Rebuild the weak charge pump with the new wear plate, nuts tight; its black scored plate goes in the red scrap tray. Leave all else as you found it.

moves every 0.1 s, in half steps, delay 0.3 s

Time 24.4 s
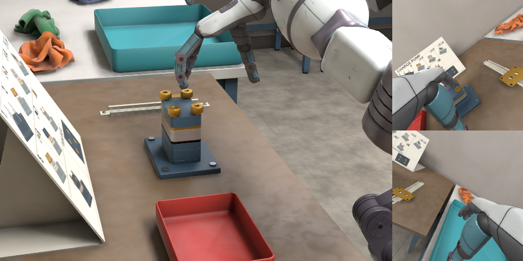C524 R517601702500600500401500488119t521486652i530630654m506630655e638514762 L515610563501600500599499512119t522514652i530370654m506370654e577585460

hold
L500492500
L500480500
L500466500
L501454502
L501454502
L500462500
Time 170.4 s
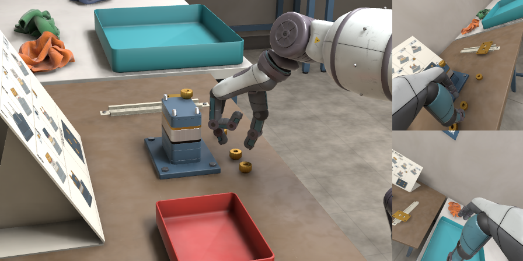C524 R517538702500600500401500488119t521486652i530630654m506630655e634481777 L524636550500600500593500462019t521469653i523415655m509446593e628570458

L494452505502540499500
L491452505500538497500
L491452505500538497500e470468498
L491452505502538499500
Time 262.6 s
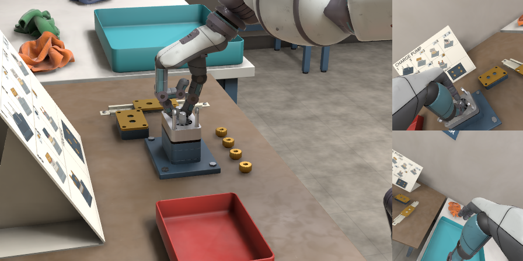C524 R517538702500600500401500488119t521486652i530630654m506630655e634481778 L496623554498600500597502524001t521457654i524426655m508445593e593551468

Lt502484495i502510496m500501496
Li502512496m500500496
Lm500500496
Lm500500496
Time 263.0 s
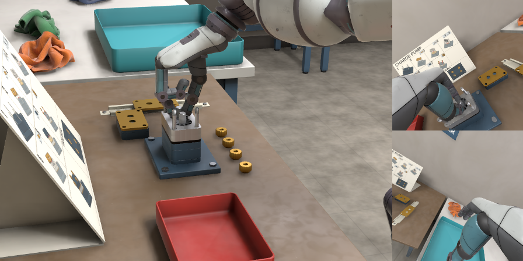C524 R517538702500600500401500488119t521486652i530630654m506630655e634481777 L496623554498600500597502524000t521456653i524428655m509445591e593551468

Lt502488497m500500496
L498494501m500500496
L500490500
L500482500t502487496m500500496
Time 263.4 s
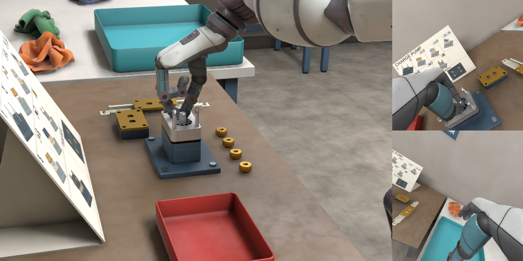C524 R517538702500600500401500488119t521486652i530630654m506630655e634481777 L496623554498600500597502524000t521455653i524428655m509446586e593551468

L500478500
L500474500
L500470500i502513496m500499498
L500464500
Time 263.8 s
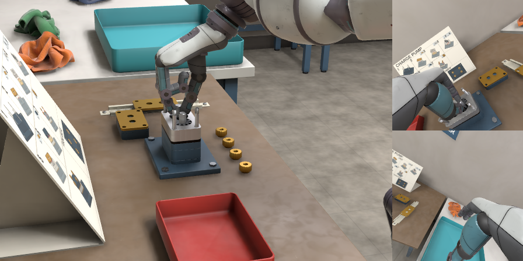C524 R517538702500600500401500488119t521486652i530630654m506630655e634481777 L496621554498600500597502524000t521455653i524428655m509445582e593550468

L500460500
L500458500e496476495
L500452500e495472496
L500442500e496472495
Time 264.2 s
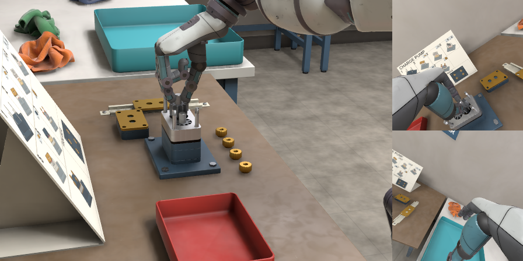C524 R517538702500600500401500488119t521486652i530630654m506630655e634481777 L496614554497600500597503524000t521455653i524428655m509444579e593547467

L500436503e495472496
L495432516e484472505
L489434534e468476517
L481458563e448490540
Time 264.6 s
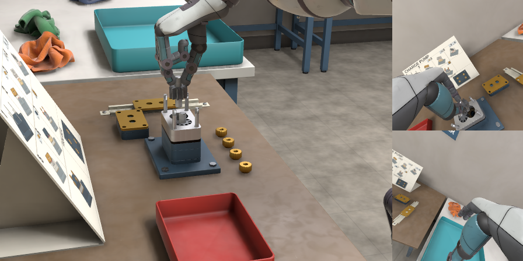C524 R517538702500600500401500488119t521486652i530630654m506630655e634481778 L496604554497600500597503524000t521455653i524428655m509444579e592542466

L473484586e433504560
L468500599e427510572
L466510597e432514576
L468518596e439518578
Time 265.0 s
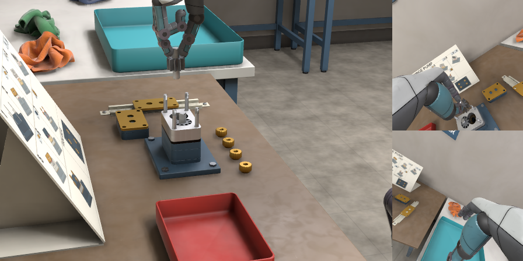C524 R517538701500600500401500488119t521486652i530630654m506630655e634481777 L493593563498600500597502524000t521455653i524428655m509444579e582539473

L471528593e444522579
L474540591e449526578
L471542590e454526578
L470538589e459524580
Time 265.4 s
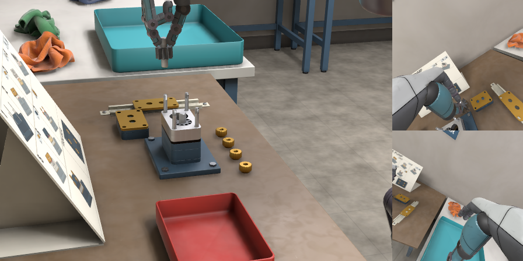C524 R517538702500600500401500488119t521486652i530630654m506630655e634481777 L486595583498600500597502524000t521455653i524428655m509444579e569543489

L473540589e463524582
L475540582e469524577
L477538571e474522568
L484542551e485522549
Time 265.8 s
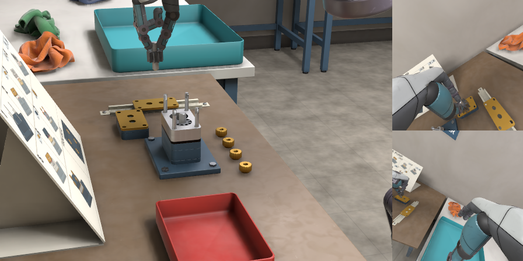C524 R517538702500600500401500488119t521486652i530630654m506630655e634481777 L481603599498600499597502524000t521455653i524428655m509444579e562547502

L490548530
L496546511
L498540501
L502530499
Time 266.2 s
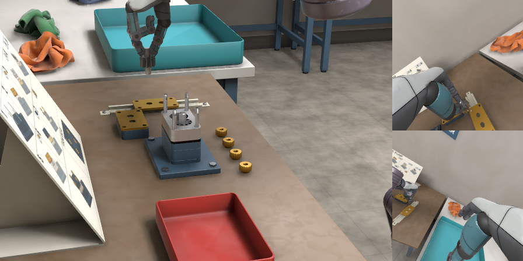C524 R517539702500600500401500488119t521486652i530630654m506630655e634481777 L476613615498600499597502524000t521455653i524428655m509444579e556553518

L503518500
L500508500
L500504500
hold
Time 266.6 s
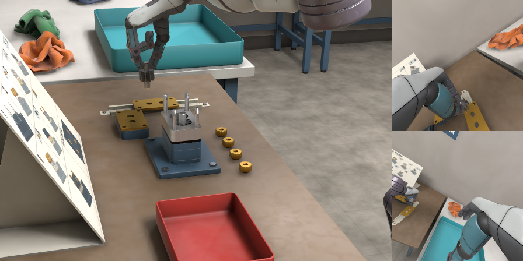C524 R517538702500600500401500488119t521486652i530630654m506630655e634481777 L476621615498600500597502524000t521455653i524428655m509444579e557556519

hold
hold
L504502499502500503500
L509506498502500506500
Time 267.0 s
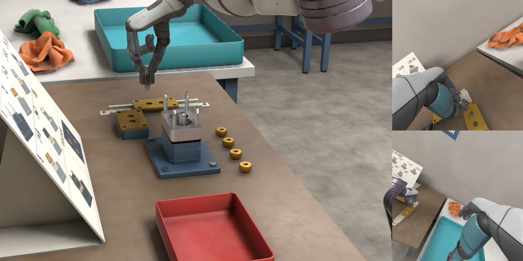C524 R517538702500600500401500488119t521486652i530630654m506630655e634481778 L476622615498600500597502524000t521455653i524428655m509444579e558557519

L508510497
L503510498
L502512499
L500518500e502502499
L500520500e501502502
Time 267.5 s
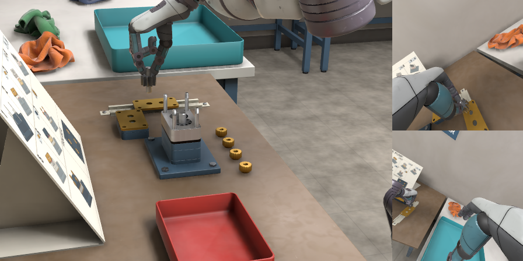C524 R517538702500600500401500488119t521486652i530630654m506630655e634481778 L477623615495600501597505524000t521455653i524428655m509444579e559559518

L500520500
L500520500t503488496
L500522500
L500518500
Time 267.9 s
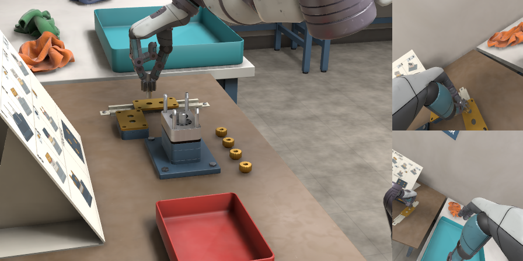C524 R517538702500600500401500488119t521486652i530630654m506630655e634481778 L477627615495600500597505524000t521455653i524428655m509444579e559560518

L500516500
L500512500
L500510500
L500506500
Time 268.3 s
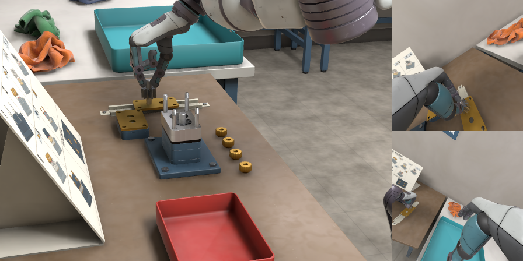C524 R517539702500600500401500488119t521486652i530630654m506630655e634481778 L477631615495600500597505524000t522455653i524428655m509444579e560562519

hold
hold
Lt502491498i501510497
Lt500497499i500503499
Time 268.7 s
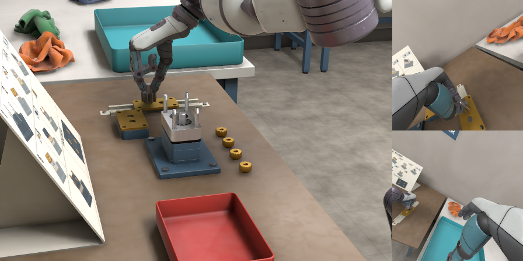C524 R517538702500600500401500488119t521486652i530630654m506630655e634481778 L477633615495600501597505524000t522455653i524428655m509444579e560563519

L500500500t500501500i500499500
hold
Li500499500
Lt501501500i500499500
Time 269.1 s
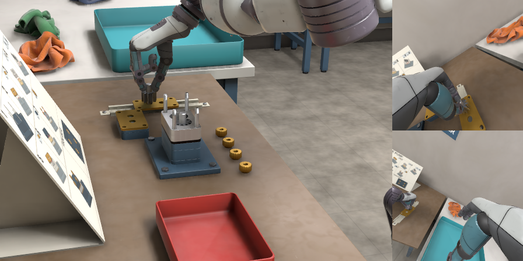C524 R517538702500600500401500488119t521486652i530630654m506630655e634481778 L477633615495600501597505524000t521456653i524427655m509444579e560563519

Lt501503500i500497500
Lt500507500i499493500m500501503
Li499494500m500500505
Li499497500m500501510
hold
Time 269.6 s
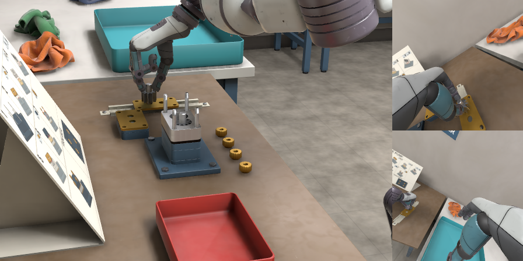C524 R517539702500600500401500488119t521486652i530630654m506630655e634481778 L477633615495600501597505524004t522459653i524424655m509444579e560563519

Lm500499505
Lm500500503
Lm500500503
hold
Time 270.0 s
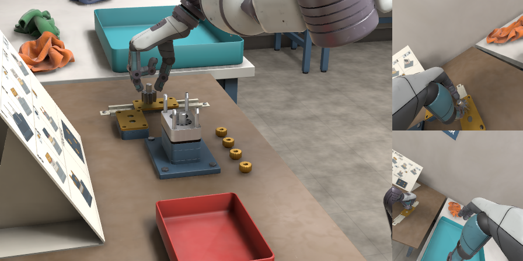C524 R517538702500600500401500488119t521486652i530630654m506630655e634481778 L477633615495600501597505524011t521464653i523419655m509446588e560563519

Lm500500502
hold
L500498500
L500486500
L500472497e495482491
L502456493e493474485
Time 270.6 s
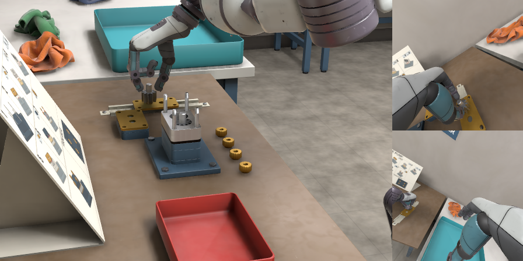C524 R517538702500600500401500488119t521486652i530630654m506630655e634481778 L477633615495600501597505524011t521464653i523420655m509446593e560563519

L505446484e497472477
L513444457e509472453
L520448431e522470430
L529462410500500497500e533474416
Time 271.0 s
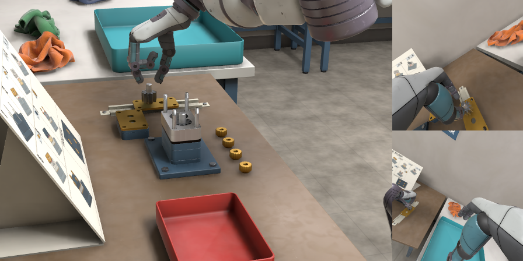C524 R517539702500600500401500488119t521486652i530630654m506630655e634481778 L478625614495600501597505524011t521464653i523420655m509446593e559559516

L529466404e540476411
L528468402e544474413
L528472402e548474415
L528474400498500497500e552474417
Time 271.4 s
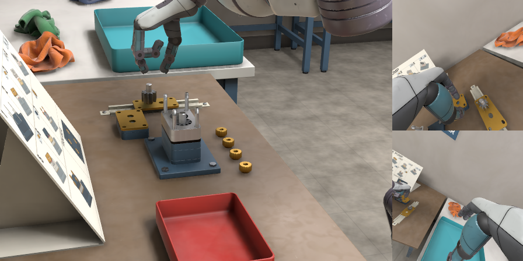C524 R517538702500600499401500488119t521486652i530630654m506630655e634481778 L483615597495600501597505524011t521464653i523420655m509446593e565553500

L531482400e557478420
L530488398e561480422
L530492398e566480426
L530500401e567482430
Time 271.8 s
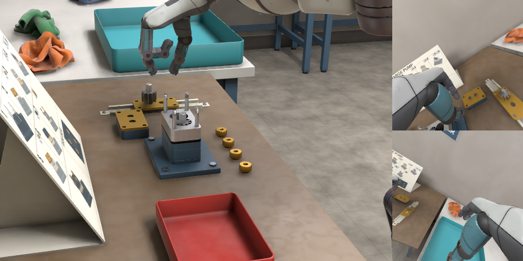C524 R517539702500600499401500488119t521486652i530630654m506630655e634482778 L489610577496600500597504524011t521464653i523420655m509446593e576548483

L528498405e568482437
L525504418500500497500e559486449
L521506436e548488460
L512512460499500498500
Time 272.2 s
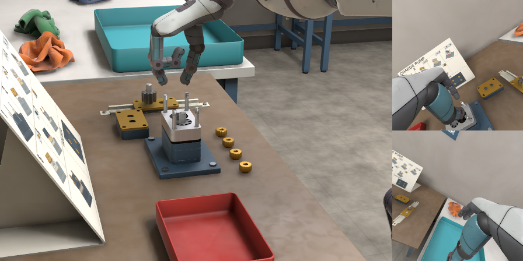C524 R517538702500600499401500488119t521486652i530630654m506630655e634482778 L494609556496600500597504524011t521464653i523420655m509446593e590544468

L505514481
L501512494499500498500
L499508498
hold
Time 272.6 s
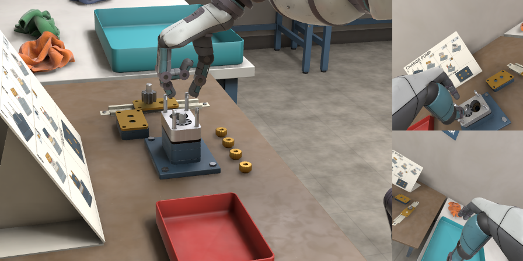C524 R517538702500600500401500488119t521486652i530630654m506630655e634481778 L497611547497600500597503523011t521464653i523420655m509446593e597543462

hold
hold
L500510500
L500520500
L498534501
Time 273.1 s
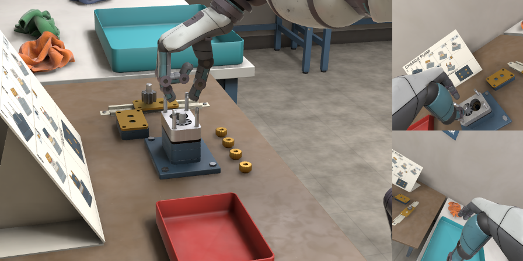C524 R517538702500600500401500488119t521486652i530630654m506630655e634481777 L497612546498600499597502524011t521464653i523420655m509446593e597543462

L497538500t500498500i500503500
L498538501t500495500i501506500
L500530500i501506500
L500520500t500496500i501506500
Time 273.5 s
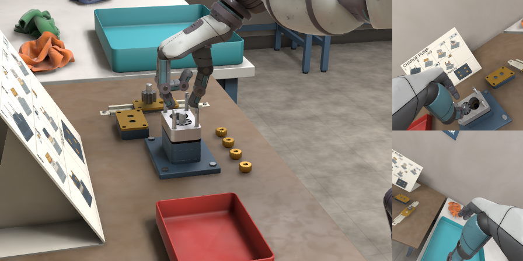C524 R517538702500600500401500488119t521486652i530630654m506630655e634481777 L497617546498600499597502524011t521464653i523420655m509446593e597545463

L500514500t500496500i501506500
Lt500501500i501506500
Lt500498499i500503499
Lt501493498i501507497m500500498
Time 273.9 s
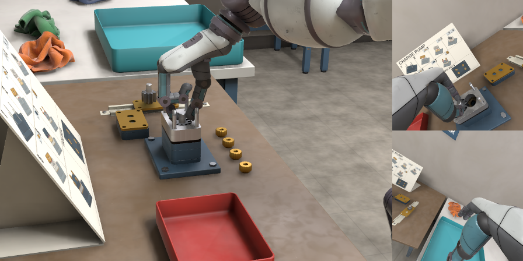C524 R517538702500600500401500488119t521486652i530630654m506630655e634481777 L497623547498600499597502524002t521459653i524428656m509446593e597549464

Lt501486496i501510496m500501496
Lt501486496i502512496
Lm500500496
Lm500500496
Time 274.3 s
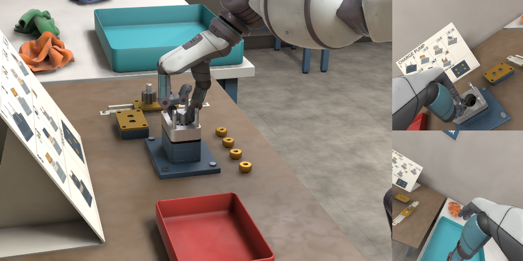C524 R517539702500600500401500488119t521486652i530630654m506630655e634481778 L497623547498600499597502524001t521459653i524430655m509446591e597549464

Lt502487497m500500496
Lm500500496
L500494500
L500490500m500500496
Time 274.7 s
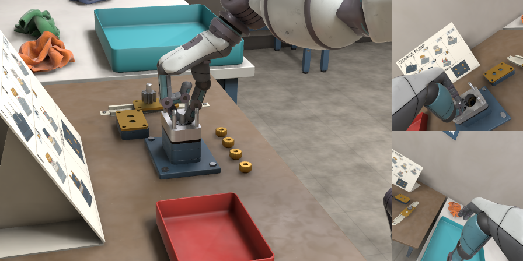C524 R517538702500600500401500488119t521486652i530630654m506630655e634481777 L497623547498600499597502524000t521458653i524430655m509446585e597549464

L500482500e498486497
L500478500
L500472500m500499498
L500468500
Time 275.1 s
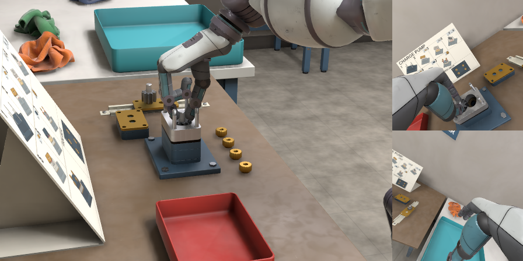C524 R517538702500600500401500488119t521486652i530630654m506630655e634481778 L497622547498600499597502524000t521458653i524429655m509446581e597549464

L500462500
L500462500
L501458502
L500454500e496476495
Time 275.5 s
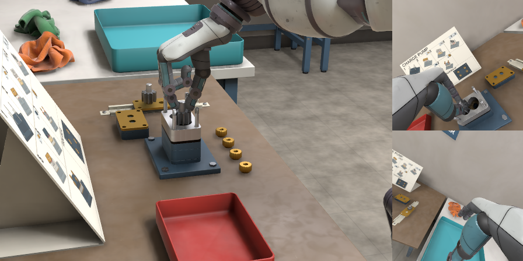C524 R517538702500600500401500488119t521486652i530630654m506630655e634481778 L497615546497600499597503524000t521458653i524429655m509445579e597545463

L500444500e496470495
L500438503e495470496
L498430514e487472503
L495436529e476476511
